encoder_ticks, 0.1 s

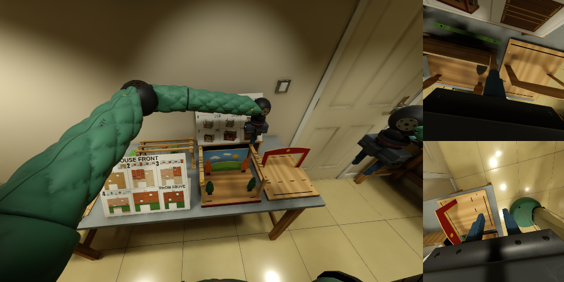R joints 87 106 -87 129 -90 89 112, 434 -621 292, 0 0 -100, -100 0 0, 40. L joints 93 -1 -103 82 -86 77 -97, 712 -294 208, 0 0 -100, 0 -100 0, 0. Torso joints 758. Base. Camera 141 -15 723, 76 -7 -65, -9 -100 0
3035,3260,1055,3515,1026,3059,3326,40,3105,2032,880,2984,1075,2928,944,0,758,0,0,2048

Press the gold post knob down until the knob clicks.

3036,3261,1058,3517,1028,3061,3327,40,3116,2042,887,2998,1082,2938,952,0,757,0,0,2048
